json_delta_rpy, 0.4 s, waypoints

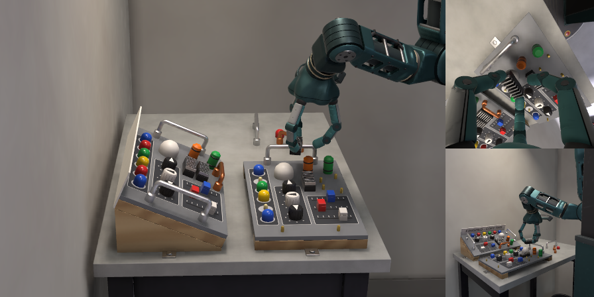R 278 122 966, 10 3 -99, -67 74 -5, 46, tips 0 -35 152, 20 12 148, -31 18 152. Base. Camera -84 1463 1546, 34 -85 -40, -93 -38 1

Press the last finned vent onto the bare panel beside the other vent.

{"arm": {"position": {"x": -63.1, "y": 20.7, "z": -34.8}, "rotation": {"roll": -0.3, "pitch": 0.1, "yaw": 11.3}, "grip": 0.23, "thumb": {"thumb_x": 0.0, "thumb_y": 5.1, "thumb_z": -1.0}, "index": {"index_x": 5.4, "index_y": 3.7, "index_z": 2.0}, "middle": {"middle_x": 4.9, "middle_y": -3.9, "middle_z": -1.0}}, "base": {"forward": -0.2, "left": 0.0, "turn_left": 0.0}}
